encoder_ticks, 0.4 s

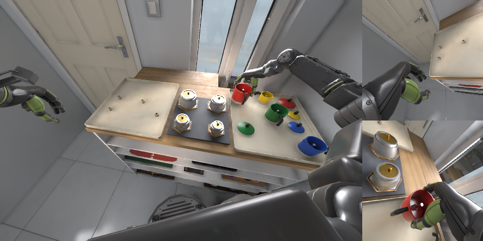R joints 86 65 -85 64 108 -59 -35, 569 -465 95, 0 1 -100, 88 47 0, 84, tips 15 -2 125, 24 97 125, 6 96 126, -10 40 59, -21 40 53. L joints 103 77 -83 121 73 -83 54, 446 333 204, 1 -1 -100, -99 -17 0, 31, tips 16 -24 124, 23 -69 125, 6 -70 125, -10 -40 66, -21 -39 59. Torso joints 407. Base. Camera 98 -17 501, 62 -13 -77, -20 -98 0
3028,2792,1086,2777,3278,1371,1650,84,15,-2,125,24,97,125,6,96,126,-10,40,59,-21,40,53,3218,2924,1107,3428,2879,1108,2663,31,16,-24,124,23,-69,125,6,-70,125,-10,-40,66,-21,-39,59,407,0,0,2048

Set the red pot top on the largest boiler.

3104,2758,1099,2830,3248,1297,1718,69,16,14,126,23,86,127,6,91,126,-10,41,57,-21,41,52,3218,2923,1107,3428,2879,1108,2663,30,15,-24,124,23,-69,125,6,-70,125,-10,-40,65,-21,-39,59,407,0,0,2048
